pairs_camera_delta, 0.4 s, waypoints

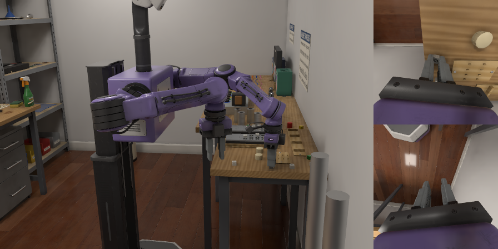R 93 99 1220, 3 96 29, 98 -8 17, 28. L 325 144 1451, 3 96 29, 34 -28 90, 15. Base. Camera 589, -3 -96 -29

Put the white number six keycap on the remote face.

R: position x=+0 y=+0 z=+0 | L: position x=-1 y=-25 z=+2 rotation rx=+0.1 ry=+1.4 rz=+0.5 grip=-14 | base forward=+0 left=+0 turn_left=+0.0
